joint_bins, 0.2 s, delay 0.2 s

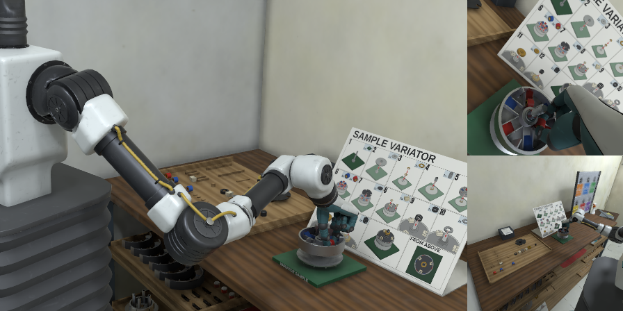R joints 10 46 96 38 -66 12, 487 -489 78, 0 -2 -100, 99 -13 0, 2, tips 15 35 124, 16 59 125, 7 45 63, -10 43 56, -22 42 51. Torso joints 398. Base. Camera -790 -1165 761, 75 57 -32, 62 -79 4

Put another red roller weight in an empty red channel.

127 129 129 128 128 129 0 128 128 128 128 128 128 128 128 128 128 128 128 128 128 128 128 128 128 128
